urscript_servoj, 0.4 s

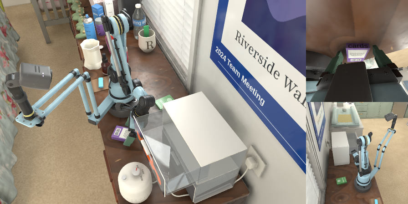R joints 30 11 163 -21 103 -59, 112 -151 21, -37 -18 -91, 44 -90 0, 94. Camera 536 -721 937, -32 62 -72, 90 44 -2
servoj([0.5271, 0.1983, 2.8454, -0.3638, 1.8028, -1.0262])
rq_move(1)

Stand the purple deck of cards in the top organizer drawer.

servoj([0.5275, 0.2143, 2.8616, -0.3635, 1.8027, -1.0267])
rq_move(109)
